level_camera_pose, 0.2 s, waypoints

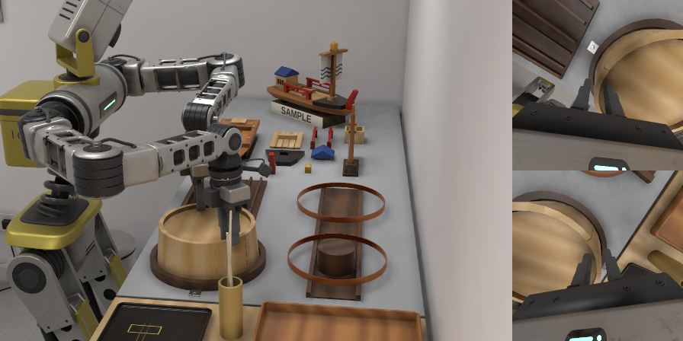R -57 709 1404, 5 100 -7, 53 -9 -85, 25. L -132 709 1583, -3 100 9, 22 9 -97, 25. Base. Camera 811, 0 37 93, 100 1 0
R486677601505600493553491415025 L467677646497600509522509403025 B500500500

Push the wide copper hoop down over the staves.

R486676601 L468675646498600509521509403025
